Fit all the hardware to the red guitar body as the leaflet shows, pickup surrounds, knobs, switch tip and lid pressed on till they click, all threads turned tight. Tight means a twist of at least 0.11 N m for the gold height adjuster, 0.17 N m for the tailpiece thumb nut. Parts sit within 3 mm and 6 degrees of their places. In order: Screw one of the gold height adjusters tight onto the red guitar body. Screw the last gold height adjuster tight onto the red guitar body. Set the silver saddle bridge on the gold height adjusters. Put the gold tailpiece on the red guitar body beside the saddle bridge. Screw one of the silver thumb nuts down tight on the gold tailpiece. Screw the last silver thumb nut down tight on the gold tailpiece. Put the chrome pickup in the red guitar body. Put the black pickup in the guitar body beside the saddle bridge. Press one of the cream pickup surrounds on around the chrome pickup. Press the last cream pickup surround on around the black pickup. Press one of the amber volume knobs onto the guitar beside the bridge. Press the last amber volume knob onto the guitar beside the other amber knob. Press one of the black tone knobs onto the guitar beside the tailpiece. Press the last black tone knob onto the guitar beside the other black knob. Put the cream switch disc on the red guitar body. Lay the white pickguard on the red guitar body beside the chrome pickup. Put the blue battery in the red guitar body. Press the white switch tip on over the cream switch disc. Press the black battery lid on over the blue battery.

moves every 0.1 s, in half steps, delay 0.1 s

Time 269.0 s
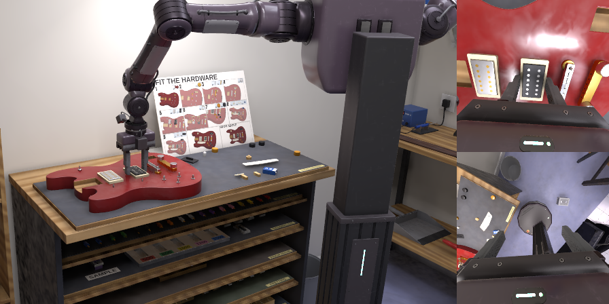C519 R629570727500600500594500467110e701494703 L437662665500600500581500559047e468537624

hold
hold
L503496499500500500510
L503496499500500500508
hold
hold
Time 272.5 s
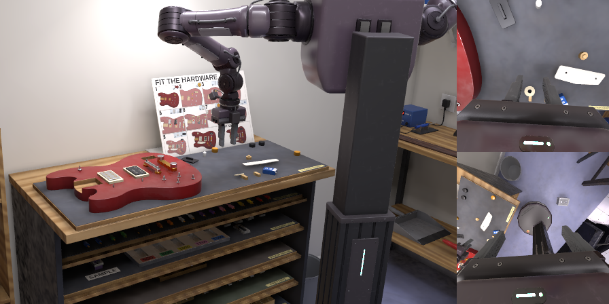C519 R629570727500600500594500467110e701494703 L514651717500600500582500557038e469548674

L603498565
L605498566e570518608
L605498566e579512602
L604498568500502500500
L603500565
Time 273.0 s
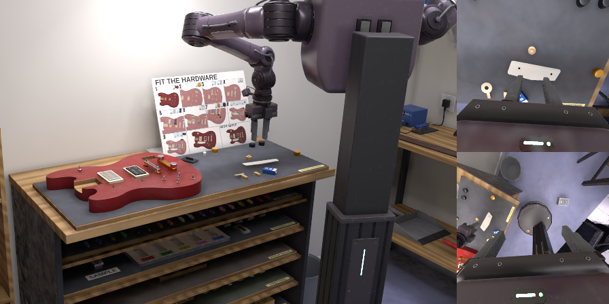C519 R629570727500600500594500467110e701494703 L542651736500600500583500556038e488553702

L602502564
L600508566
L598518562501502498500
L580538549
L559554538
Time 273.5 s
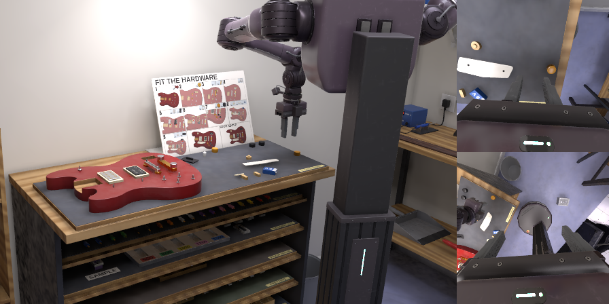C519 R630570727500600500594500467110e701494703 L570654754500600499584500555038e516559717

L530552520
L505540503
L494522498
hold
L497500498
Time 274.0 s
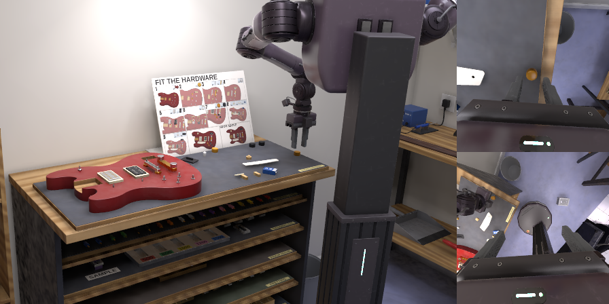C519 R629570727500600500594500467110e701494703 L576665758500600499584500555038e524563717

hold
hold
hold
L495498497
L493498496
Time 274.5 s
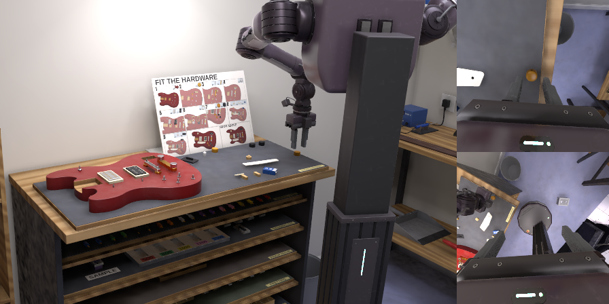C519 R630570727499600500594500467110e701494703 L576665758500600500584500555038e524563717

hold
hold
hold
L498512499502500501500
L498526499
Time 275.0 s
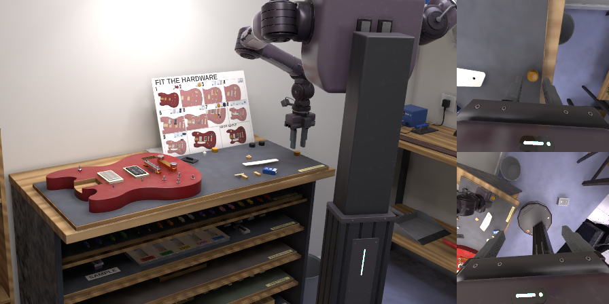C519 R630570727499600500594500467110e701494703 L576665758500600500584500555038e524564717

L499528497
L498522496
L498512496
hold
hold
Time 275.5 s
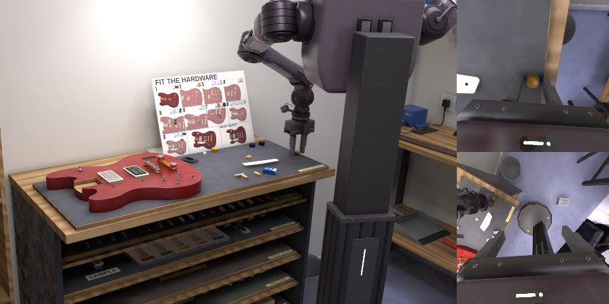C519 R630570727499600500594500467110e701494703 L576671758500600500584500555038e526566717

L499498497500500500462
hold
hold
hold
hold
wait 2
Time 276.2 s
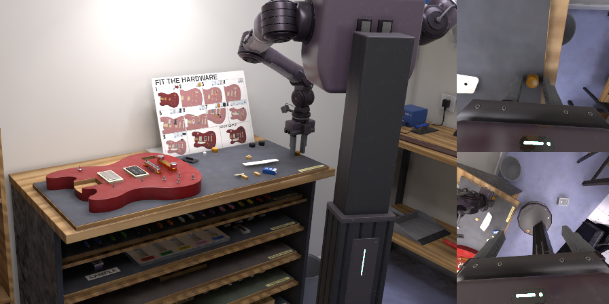C519 R630570727499600500594500467110e701494703 L576671758500600500584500555025e526566717

hold
hold
hold
L498482496
L498462496
L496436495
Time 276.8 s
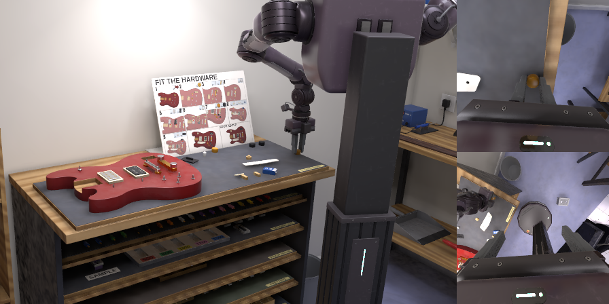C519 R630570727499600500594500467110e701494703 L576667758500600500584500555023e524564717

L489416488e464452507
L462416467498498499500
L437430443
L420456429e405472465
L410482419e408468457
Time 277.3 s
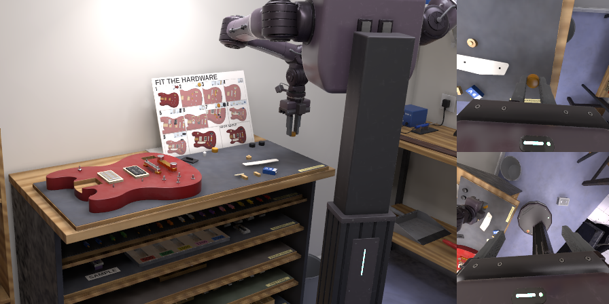C519 R630570727499600500594500467110e701494703 L564648748500600501583499555023e504554713

L407496416499498502500e411476447
L410500415e411484435
L412500416498498499500
L411500418498498499500
L409500417
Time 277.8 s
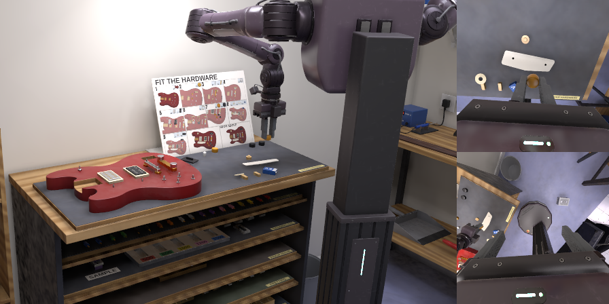C519 R629570727499600500594500467110e701494703 L539648725500600500582500557023e479549693

L411500418500498500500
L412500419
L414500417499498502500
L412500416
L411498418500498500500
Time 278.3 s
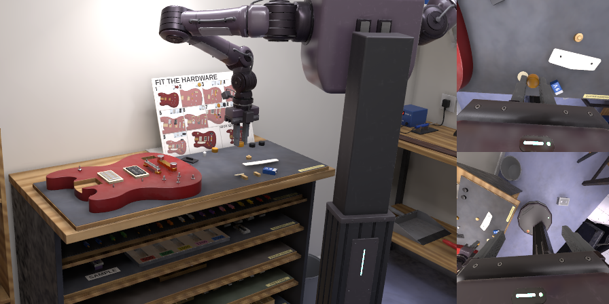C519 R629570727500600500594500467110e701494703 L514648703500600500581500558023e465545659

L412498419
L414500417500498500500
L412500419
L412498419499498502500
L412498419
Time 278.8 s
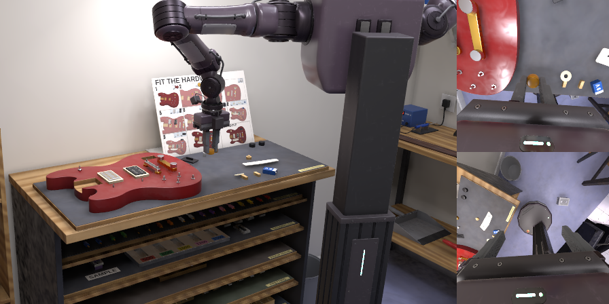C519 R629570727500600500594500467110e701494703 L490648680500600500580500560023e468537622

L412500419500498500500e542478410
L412500419500498500500e544480421
L416500421502498501500e539478439
L424508427e525486466
L435520439e511492488
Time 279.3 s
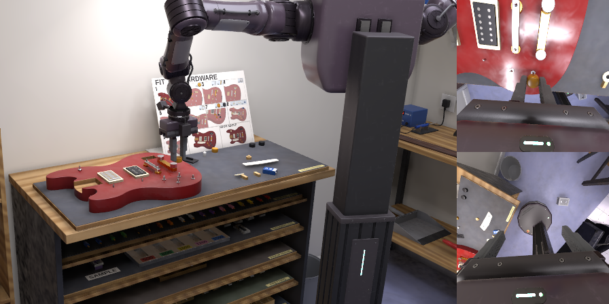C519 R629570727500600500594500467110e701493703 L466649659501600500579499561023e479531604

L459528460499500502500e499502502
L482526483
L496516495
hold
L504498498
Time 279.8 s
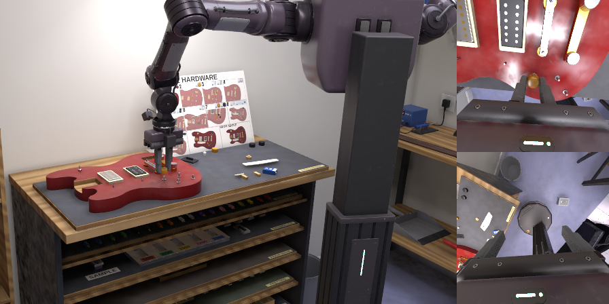C519 R629570727500600500594500467110e701494703 L460655654500600500579500561023e478532605

hold
hold
hold
L504498501
L506498502
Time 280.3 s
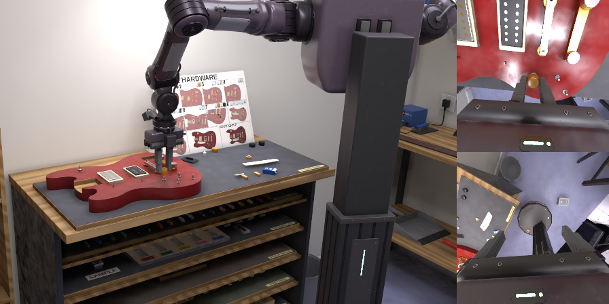C519 R629570727500600500594500467110e701494703 L460655654500600500579500561023e478532605

hold
hold
hold
L501500498
L501502498
L501504498
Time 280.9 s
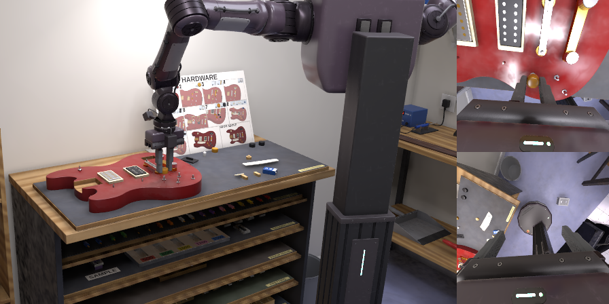C519 R629570727500600500594500467110e701494703 L460655654500600500579500561023e478532605

L501506498
L504508498
L504510498
L502510497
L501510498
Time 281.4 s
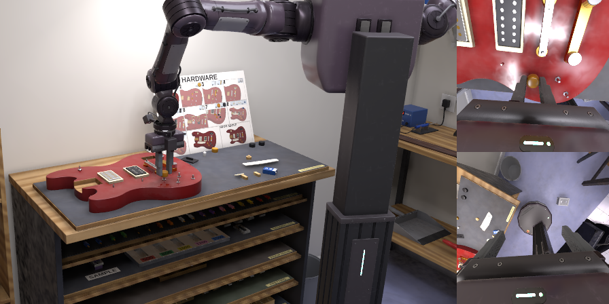C519 R629570727500600500594500467110e701494703 L460658654500600500579500561023e477532607

L503508499
L503508499
L501508498
hold
L501498498
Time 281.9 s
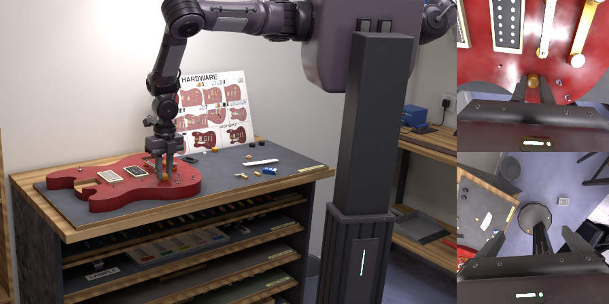C519 R629570727500600500594500467110e701494703 L460660654500600500579500561023e475533608

hold
hold
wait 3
L502502497
L502508497
L502510497
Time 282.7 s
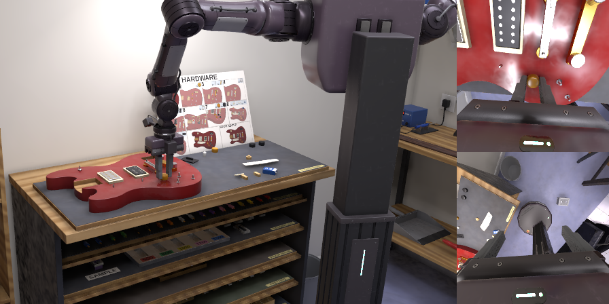C519 R629570727500600500594500467110e701494703 L460660654500600500579500561023e475533608

L502514497
hold
L501512498
L501508498
L501504498
L501500498
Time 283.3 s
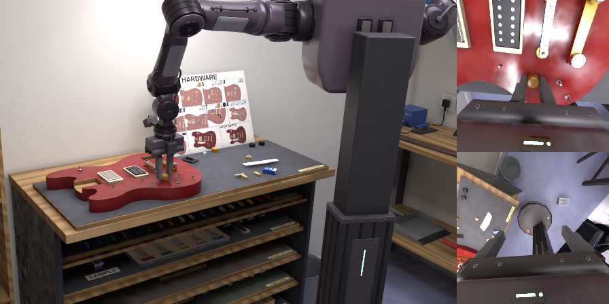C519 R629570727500600500594500467110e701494703 L460660654500600500579500561023e475533609

L501498498
L501496498
hold
hold
L503498499
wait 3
L504498498500500500510
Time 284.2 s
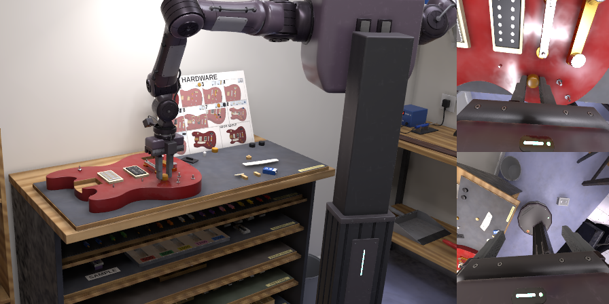C519 R629570727500600500594500467110e701494703 L460660654500600500579500561023e475533608

L502498497500500500509
hold
hold
L503498499
hold
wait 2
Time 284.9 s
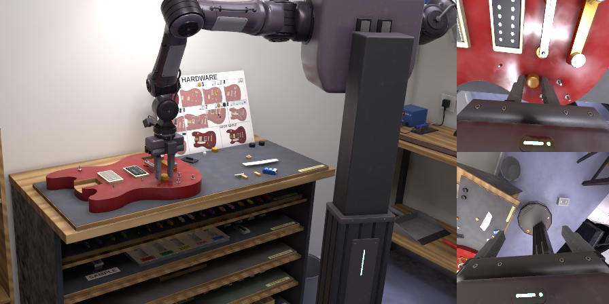C519 R629570727500600500594500467110e701494703 L460660654500600500579500561032e475533608

L501482498
L504464505502500501506
L516456530502502501500
L528460562500508500500
L535476591498516499500e471524543
